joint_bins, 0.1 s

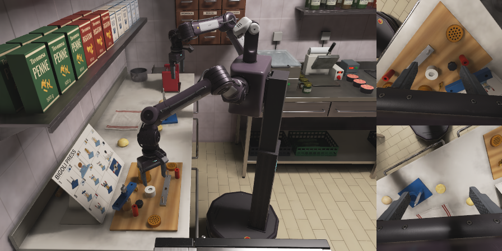R joints 150 -9 -118 73 -77 67 164, 438 74 431, 0 0 -100, 0 100 0, 110. L joints 3 125 -44 83 -55 39 49, 280 685 202, 0 -1 -100, 53 85 -1, 78. Torso joints 828. Base. Camera -199 1429 973, 34 -79 -51, -92 -38 -2

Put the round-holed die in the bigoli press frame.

128 128 128 128 128 128 128 255 119 118 126 116 137 128 114 181 128 128 128 128
